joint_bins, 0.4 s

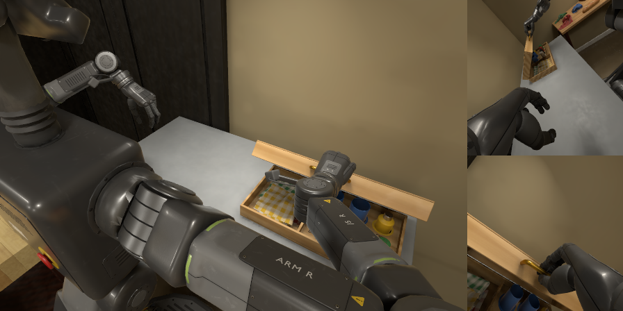R joints 43 99 -63 135 -7 -40 100, 430 -373 255, 61 -2 -79, 79 -2 61, 0, tips 15 41 124, 24 50 126, 5 46 124, -10 43 56, -22 42 51. L joints 48 65 -34 108 104 -83 -42, 389 271 238, 0 0 -100, -21 98 0, 39, tips 15 -20 124, 24 -74 126, 6 -74 125, -10 -40 66, -21 -39 60. Torso joints 386. Base. Camera -138 -441 724, 66 43 -62, 53 -85 -1

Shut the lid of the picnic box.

121 132 88 134 49 110 184 0 128 128 128 128 128 128 128 128 128 128 128 128 128 128 128 128 128 128 128 128 128 128 104 128 128 128 128 128 128 128 128 128 128 128 128 128 128 128 128 128 128 128
